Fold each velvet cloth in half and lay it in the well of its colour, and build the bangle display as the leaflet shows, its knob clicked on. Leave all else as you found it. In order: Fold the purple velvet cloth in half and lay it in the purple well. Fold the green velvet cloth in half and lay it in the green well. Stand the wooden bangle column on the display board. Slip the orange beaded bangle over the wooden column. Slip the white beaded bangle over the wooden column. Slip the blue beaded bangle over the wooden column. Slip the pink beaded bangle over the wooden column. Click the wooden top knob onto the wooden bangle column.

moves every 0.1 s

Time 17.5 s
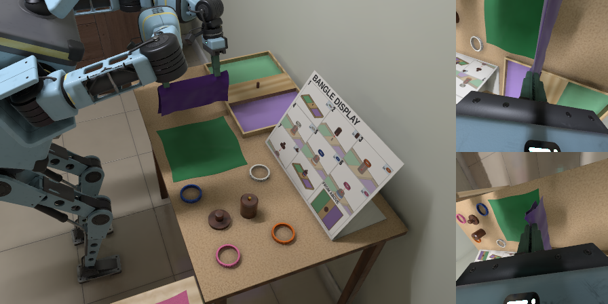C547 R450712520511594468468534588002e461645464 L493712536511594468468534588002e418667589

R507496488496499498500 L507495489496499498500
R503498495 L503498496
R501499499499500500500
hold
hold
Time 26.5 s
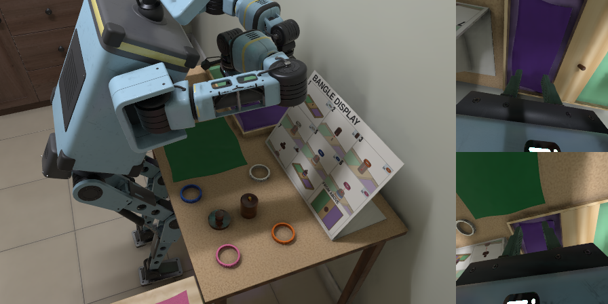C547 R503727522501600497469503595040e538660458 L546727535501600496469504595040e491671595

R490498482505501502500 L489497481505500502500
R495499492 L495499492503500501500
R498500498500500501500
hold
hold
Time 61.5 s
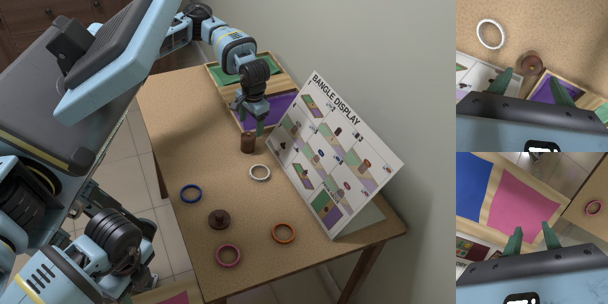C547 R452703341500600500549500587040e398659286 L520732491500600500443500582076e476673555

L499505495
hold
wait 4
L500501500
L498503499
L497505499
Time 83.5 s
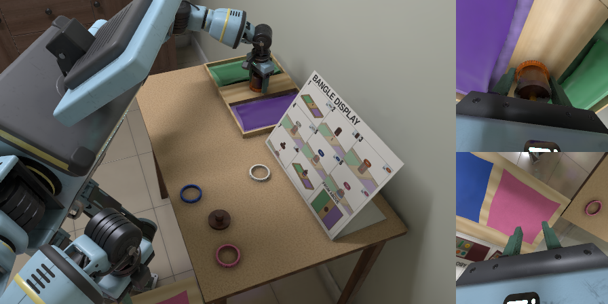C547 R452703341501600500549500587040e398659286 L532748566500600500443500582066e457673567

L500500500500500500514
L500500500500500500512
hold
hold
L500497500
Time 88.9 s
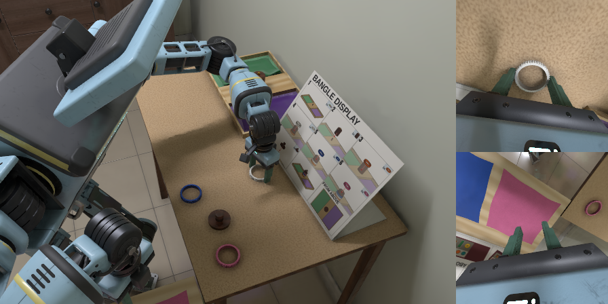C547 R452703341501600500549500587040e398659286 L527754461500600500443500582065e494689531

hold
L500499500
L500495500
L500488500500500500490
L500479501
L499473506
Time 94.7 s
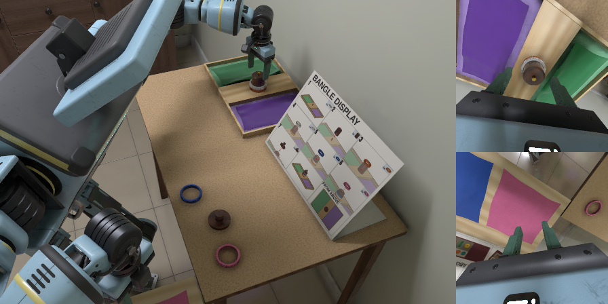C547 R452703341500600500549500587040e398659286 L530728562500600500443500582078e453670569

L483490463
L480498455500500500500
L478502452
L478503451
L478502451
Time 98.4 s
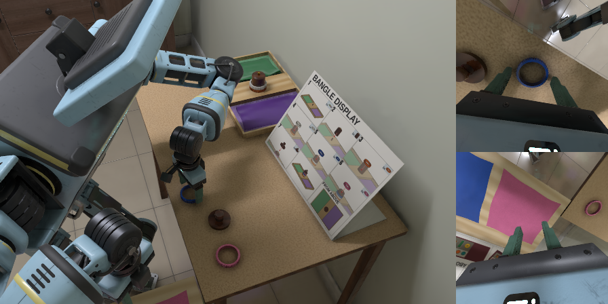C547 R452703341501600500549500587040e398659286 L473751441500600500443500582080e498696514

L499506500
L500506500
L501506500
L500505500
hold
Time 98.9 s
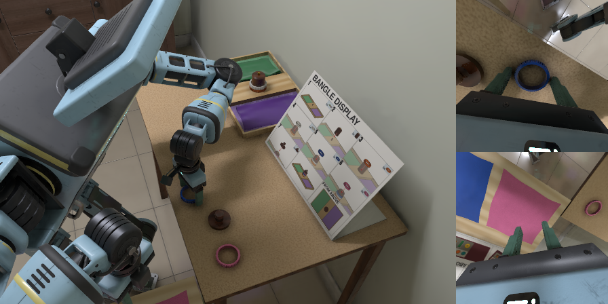C547 R452703341500600500549500587040e398659286 L473754441500600500443500582080e498698514

hold
hold
L500500500500500500479
hold
hold
hold
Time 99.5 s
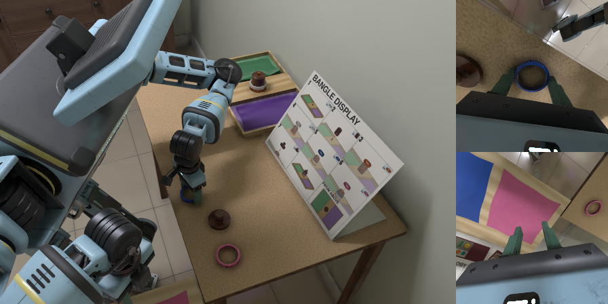C547 R452703341501600500549500587040e398659286 L473754441500600500443500582067e497698514

L500498500
L500494500
L501487501499500500490
L502478502
L504472507
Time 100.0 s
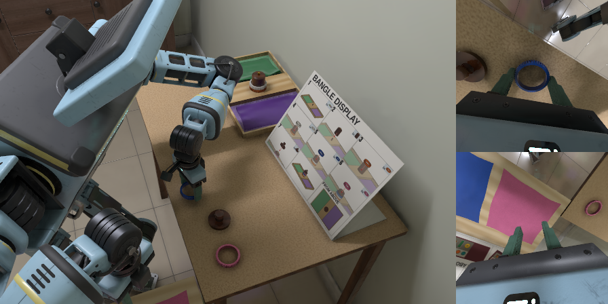C547 R452703341500600500549500587040e398659286 L473749442500600499443501582066e498695515

L508472517
L513476528
L518483539
L520488546
L522490549501500500500e469479555
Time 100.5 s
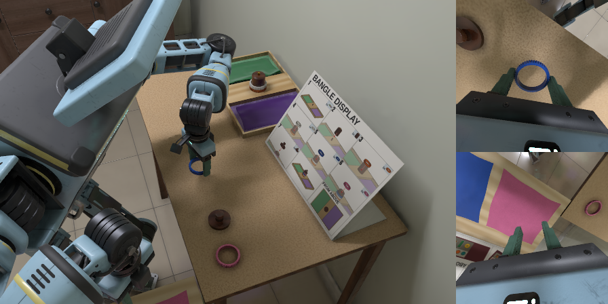C547 R452703341501600500549500587040e398659286 L480737458500600499443501582066e492686535

L523491550e464478551
L523492550e460481547
L523491550e459482540
L523491551
L523491551
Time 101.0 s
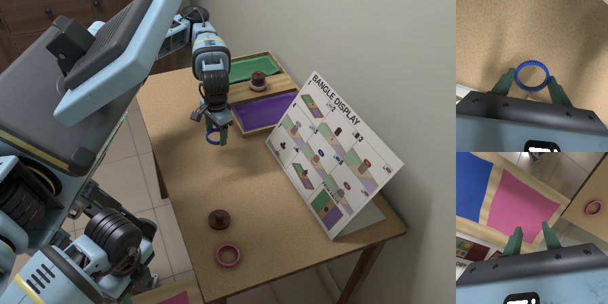C547 R452703341500600500549500587040e398659286 L493732485500600499443501582066e471675559

L523492550501500500500
L523494550
L523496551
L523498551
L522499550
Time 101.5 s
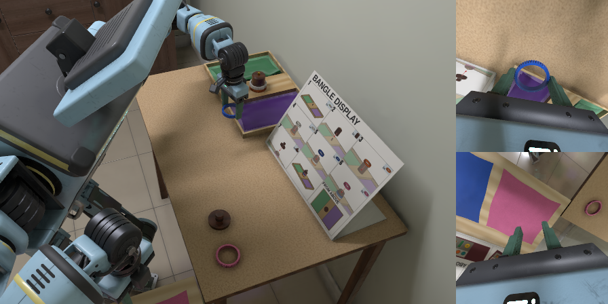C547 R452703341501600500549500587040e398659286 L506729512500600499443501582066e453670569

L523499551501500500500
L523499551
L523499551
L523499551
L523500550
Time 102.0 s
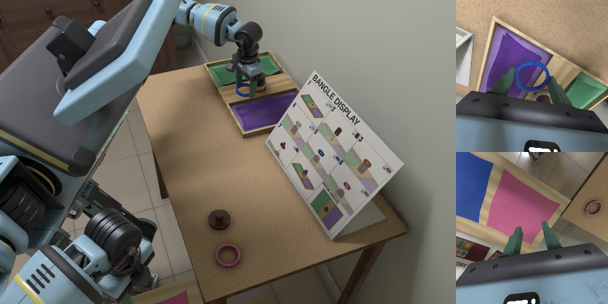C547 R452703341501600500549500587040e398659286 L519729539500600499443501582066e448669571

L523500550
L522499548
L520499543
L516500535
L512500523
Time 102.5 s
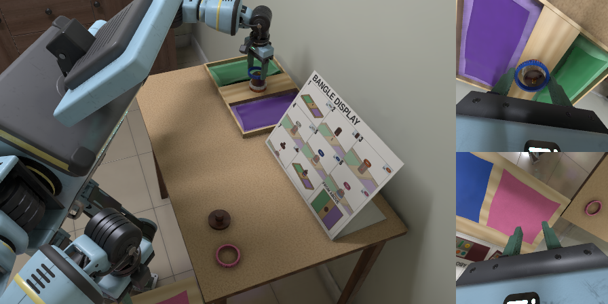C547 R452703341501600500549500587040e398659286 L530729563500600499443501582066e452670569

L507500513
L503500505
hold
hold
L500500500
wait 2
L500502499
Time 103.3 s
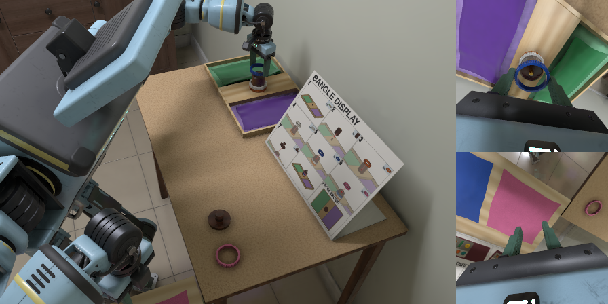C547 R452703341500600500549500587040e398659286 L532729566500600500443500582066e454671569

L501504499
L501508499500500501500
L500512499
L500516499
L500518500
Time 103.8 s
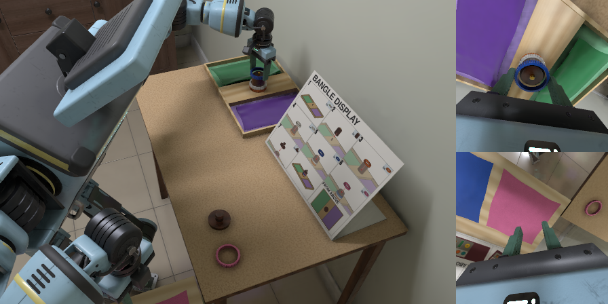C547 R452703341500600500549500587040e398659286 L532734566499600500443500582066e455671568

L500518500
L500517500
L500513500
L500507500
hold
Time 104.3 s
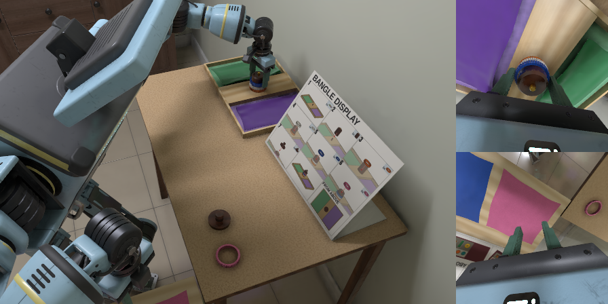C547 R452703341500600500549500587040e398659286 L532741566499600500443500582066e456673568

L500501500
L500500500
hold
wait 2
L500500500500500500514
L500500500500500500512
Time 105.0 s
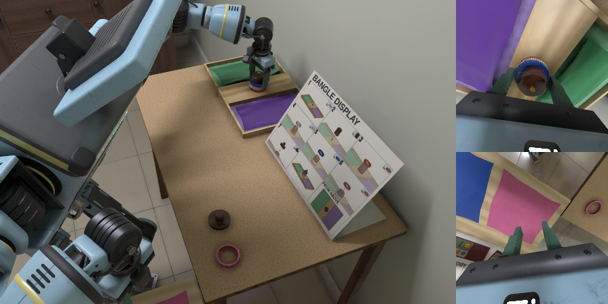C547 R452703341501600500549500587040e398659286 L532741566499600500443500582076e456673568

hold
hold
L500497500
L500492500
L500483500
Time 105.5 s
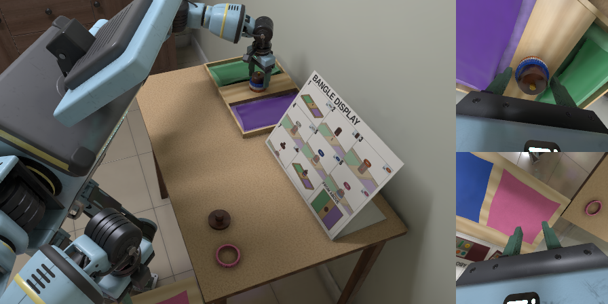C547 R452703341500600500549500587040e398659286 L532740566500600500443500582078e455673568

L500473499
L499470492
L497474481
L494483469
L492492457
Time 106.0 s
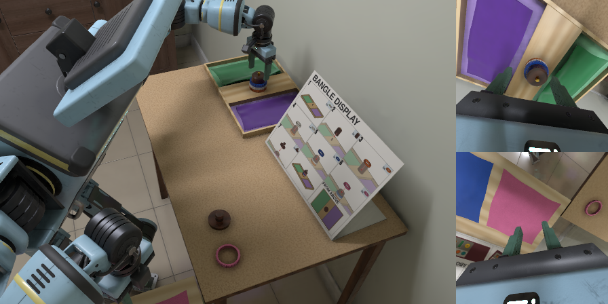C547 R452703341500600500549500587040e398659286 L530727558500600500443500582078e454670569

L491499449
L490502446
L490503446
L490503445
L490503445499500500500
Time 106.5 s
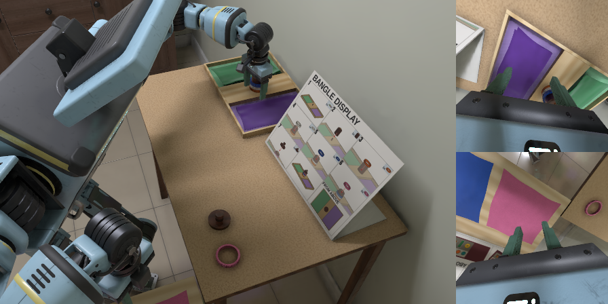C547 R452703341500600500549500587040e398659286 L525727530499600500443499582078e457672567

L490503446e518503492
L490503446e521506489
L491502445e526508485
L491505445499500500510
L493504445
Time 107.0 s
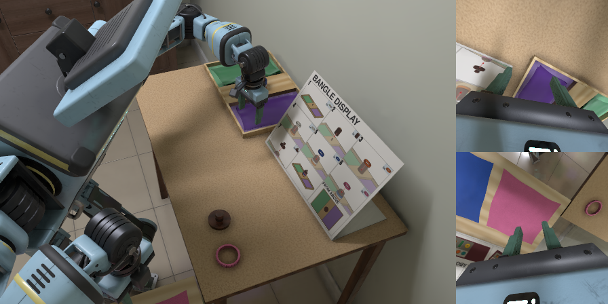C547 R452703341500600500549500587040e398659286 L519729501500600500443500582078e469676560

L493505445
L493505445
L493505446
L493505445e532509464
L493505445
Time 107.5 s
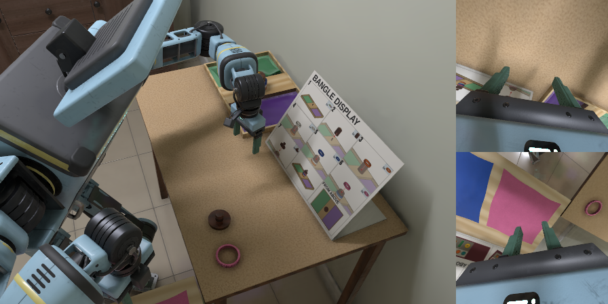C547 R452703341500600500549500587040e398659286 L515732471500600500443500582088e487682543

L493504445
L493505446
L493505445
L493505445
L493505445
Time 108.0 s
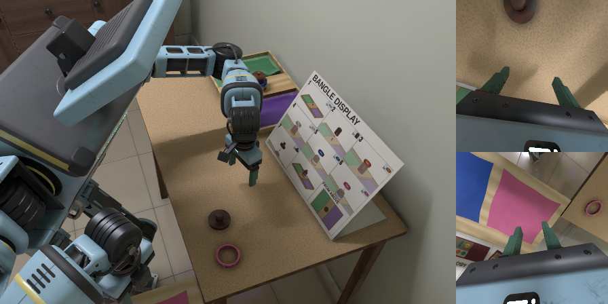C547 R452703341500600500549500587040e398659286 L511734442500600500443500582088e500688518

L493505446
L493505446
L493505445
L493504445499500500500
L493504445
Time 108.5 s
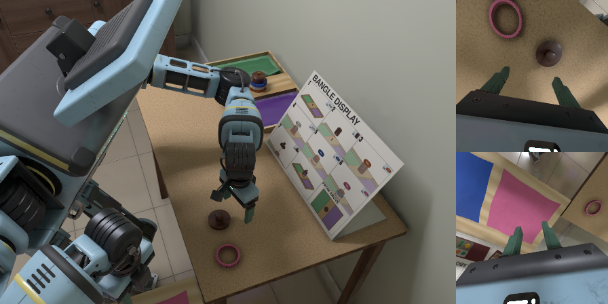C547 R452703341500600500549500587040e398659286 L506737412500600500443499582088e504690489

L493505446
L493507450
L494511458
L496517470
L498522484
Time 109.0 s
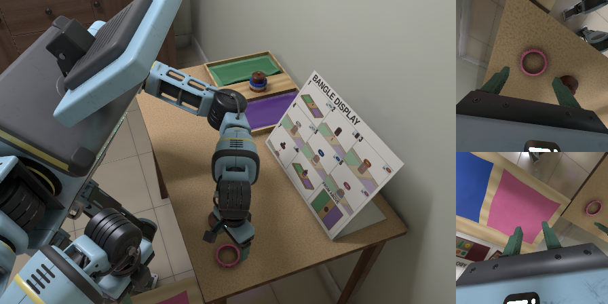C547 R452703341500600500549500587040e398659286 L503742388500600500443499582088e499691466

L500521493
L500516499
L500508500
L500503500
L500501500
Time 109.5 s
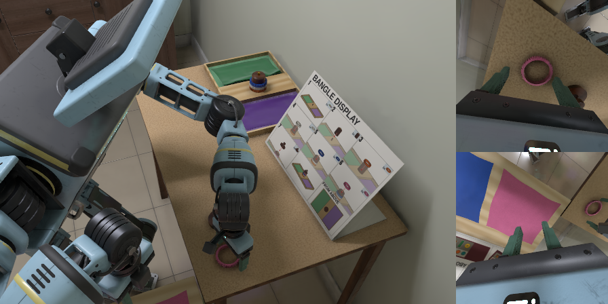C547 R452703341501600500549500587040e398659286 L503749386500600500443500582088e498694464

hold
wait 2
L499501501
L497502502
L496503502
L496503502
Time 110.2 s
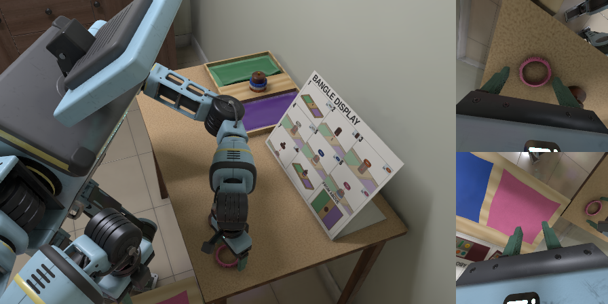C547 R452703341500600500549500587040e398659286 L502750387500600500443500582088e498695465

L497504502
L497504502
L498505502500500500492
L499505501
L500506500
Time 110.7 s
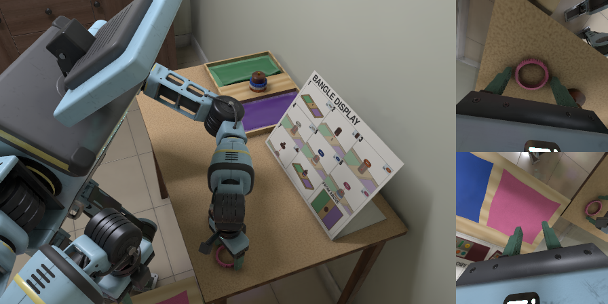C547 R452703341501600500549500587040e398659286 L500752388500600500443500582080e498697466

L500506500
hold
L500501500
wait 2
L500500500500500500479
hold
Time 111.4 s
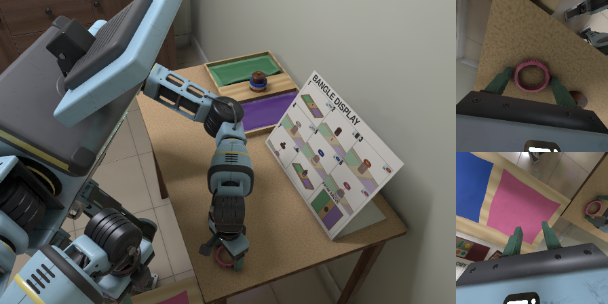C547 R452703341501600500549500587040e398659286 L500754388500600500443500582079e497697466

hold
hold
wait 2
L500497500500500500490
L500493500
L500485501
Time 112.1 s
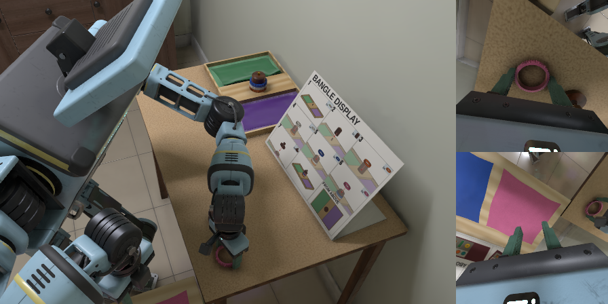C547 R452703341500600500549500587040e398659286 L500752388500600500443500582066e498697466

L501477502
L502473509
L503474519
L505479531
L507487542
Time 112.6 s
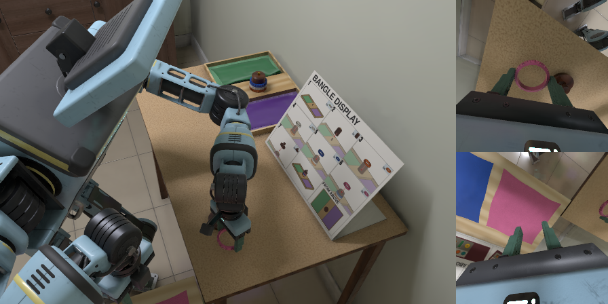C547 R452703341501600500549499587040e398659286 L502740396500600499443501582066e502691474

L507493549
L507495552
L508495553
L508495554
L508496554
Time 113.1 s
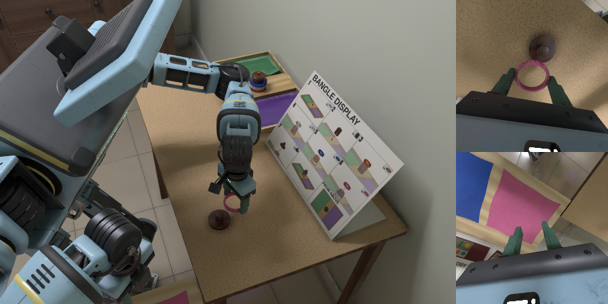C547 R452703341501600500549499587040e398659286 L506736423500600499443501582066e503690501

L508496553
L507496553
L508495553501500500500
L508495553
L508495553
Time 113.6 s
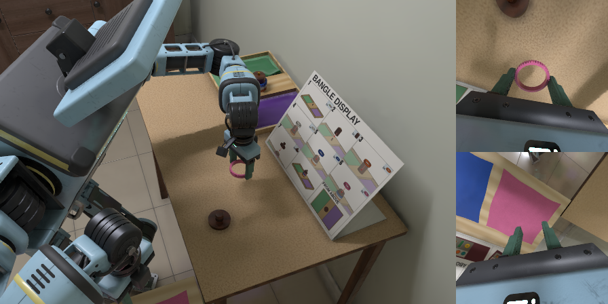C547 R452703341501600500549499587040e398659286 L511734452500600500443500582066e496687528

L508496553
L508496553
L507495554e471485538
L508495553
L508495553501500500500
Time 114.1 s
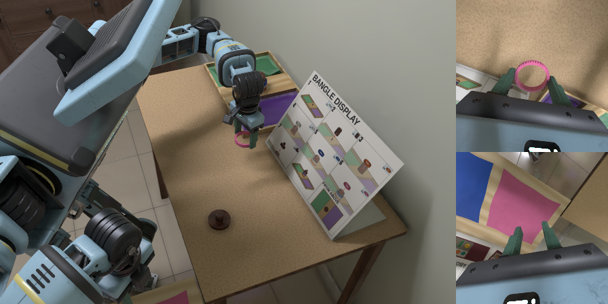C547 R452703341501600500549499587040e398659286 L515732481500600499443501582066e480680551

L508495553
L508495554
L508496554
L509497553
L509498553
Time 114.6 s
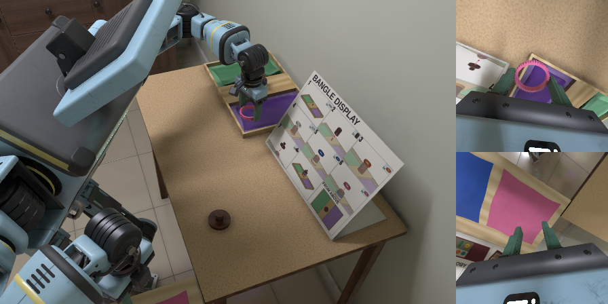C547 R452703341501600500549500587040e398659286 L520729509500600500443500582066e464675563

L509498553
L510498553
L510499553
L510499553
L510499553
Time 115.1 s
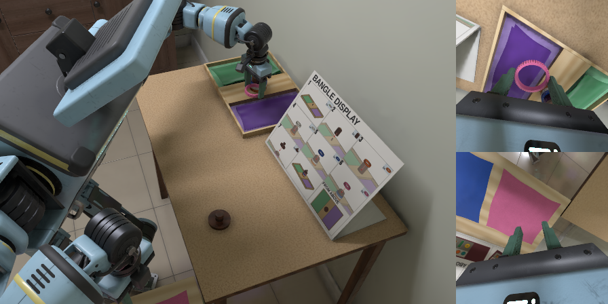C547 R452703341501600500549500587040e398659286 L526729538500600499443501582066e454671568

L510499553501500500500
L509499550
L508499545
L506499535
L504500523
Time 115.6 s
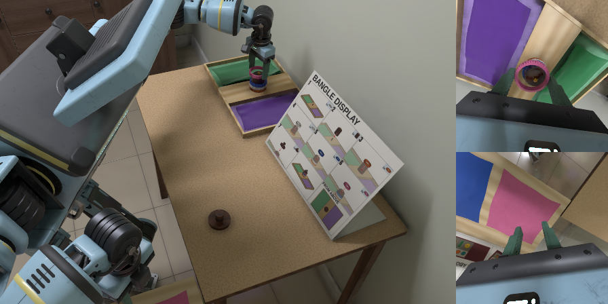C547 R452703341501600500549500587040e398659286 L531728563500600499443500582066e453670569

L503500512
hold
hold
hold
hold
hold
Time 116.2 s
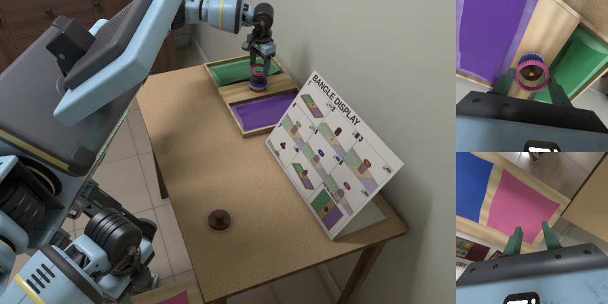C547 R452703341501600500549500587040e398659286 L531728566500600500443500582066e454671569

L500502500
L501505500
L501510500
L501514500
L501517500
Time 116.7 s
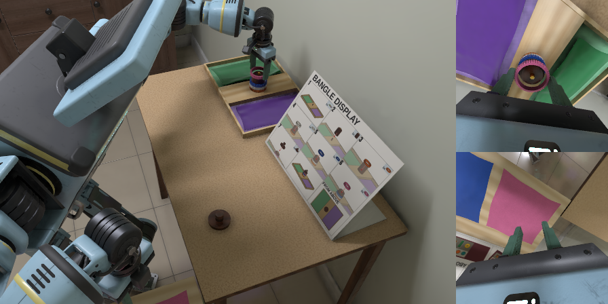C547 R452703341501600500549500587040e398659286 L532733566500600500443500582066e454671568

L500518500
L500514500
L500509500
hold
L500501500
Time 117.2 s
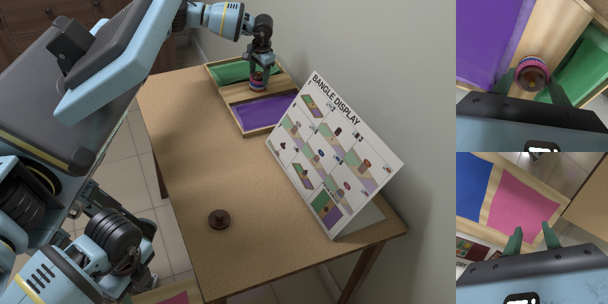C547 R452703341501600500549500587040e398659286 L532739566500600500443500582066e455673568

hold
hold
L500500500500500500514
L500500500500500500512
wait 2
L500497500
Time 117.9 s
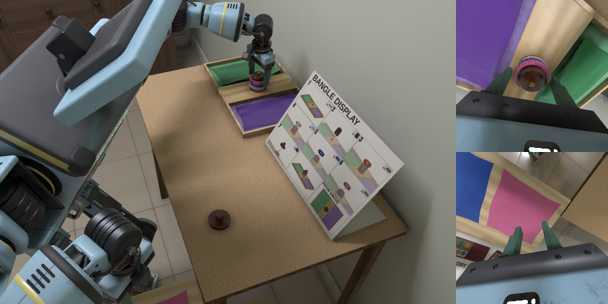C547 R452703341500600500549500587040e398659286 L532738566500600500443500582078e455673568

L500492500
L500483498
L499475495
L497475485
L494481472
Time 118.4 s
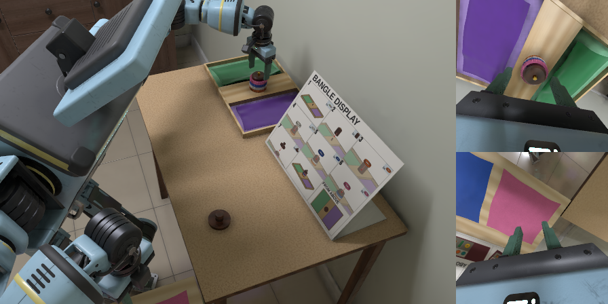C547 R452703341500600500549500587040e398659286 L531728561500600500443500582078e454671569

L491490460
L488497451
L487502446
L487503444
L488503444
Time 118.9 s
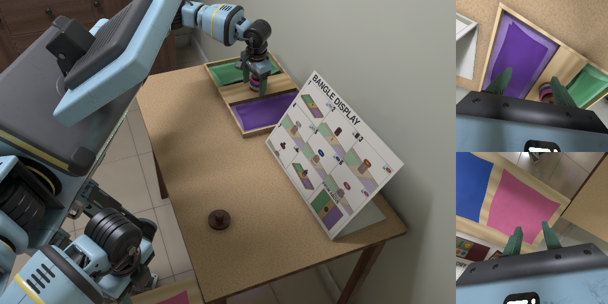C547 R452703341500600500549500587040e398659286 L524727534500600500443500582078e454671569

L488503445e515504494
L487503445e519503492
L487502445
L487504444499500500472
L487505444
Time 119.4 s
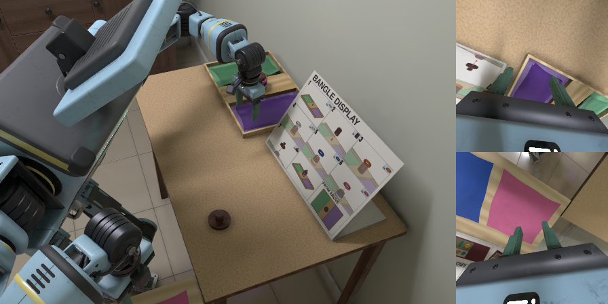C547 R452703341500600500549500587040e398659286 L517729504500600500443500582067e464674564

L487506445
L488506445
L488506445e534511472
L487507445e534510469
L487506445
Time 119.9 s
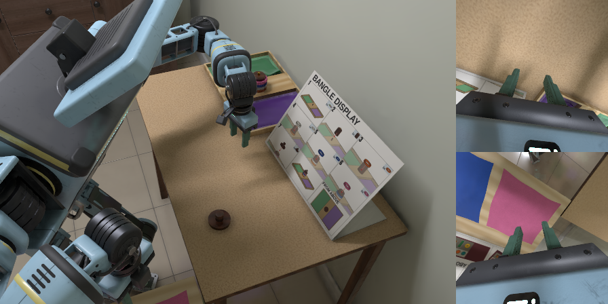C547 R452703341500600500549500587040e398659286 L509732475500600501443499582050e481681550

L487507445
L487507445499500500500
L487507445
L487506445
L487507445
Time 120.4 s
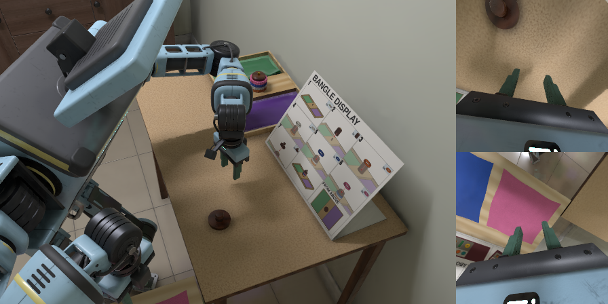C547 R452703341500600500549500587040e398659286 L502736445500600500443500582050e497688525

L487507445e517508448
L487507445e514506447
L488508450499500500500
L490510459
L494510472
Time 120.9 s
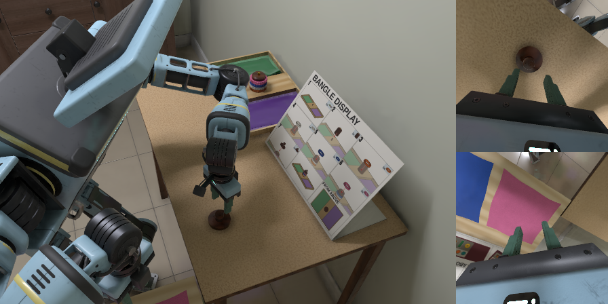C547 R452703341500600500549500587040e398659286 L495740420500600500443500582050e503693499

L497509485
L499506494
hold
hold
hold
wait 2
